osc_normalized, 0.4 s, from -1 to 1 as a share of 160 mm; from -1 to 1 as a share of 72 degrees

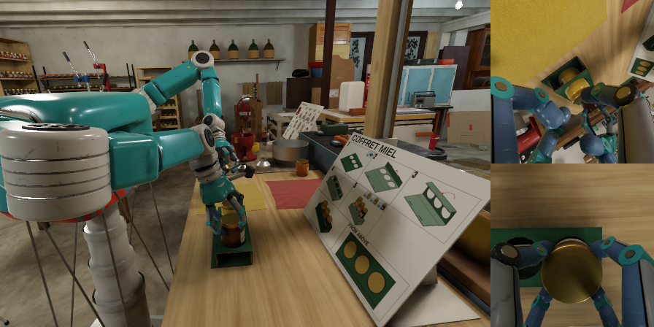R 452 -156 896, 32 4 -95, -55 -80 -22, 53, tips 0 -34 122, 33 0 123, 0 32 123, -33 0 123. L 399 137 920, 31 -65 -69, 90 43 0, 19, tips 0 21 120, 19 0 91, 0 -11 123, -19 0 91. Base. Camera 540 -684 1219, -9 95 -31, 100 8 -3

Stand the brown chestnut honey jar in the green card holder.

[0.002, 0.003, -0.057, 0.000, 0.000, 0.000, 0.39, 0.000, 0.000, 0.000, 0.000, 0.000, 0.000, 0.006, 0.000, 0.000, -0.006, 0.000, 0.000, 0.000, 0.000, 0.000, 0.000, 0.000, 0.000, 0.70, 0.000, 0.000, 0.000, 0.000, 0.000, 0.000, 0.000, 0.000, 0.000, 0.000, 0.000, 0.000, 0.000, 0.000, 0.000]
